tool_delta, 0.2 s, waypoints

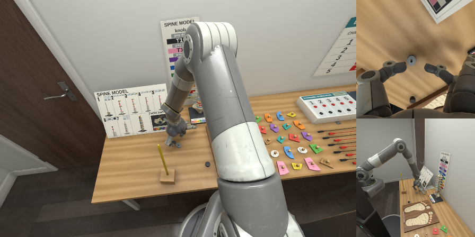R -66 810 503, 1 100 1, 66 -2 75, 41, tips 0 -33 158, 30 123 159, 0 31 160, -30 124 157. Base. Camera 858, -6 77 63, 100 8 0

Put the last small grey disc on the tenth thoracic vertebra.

R497497506500500502500t500501500i500503498m500499500r500501500 B500500500
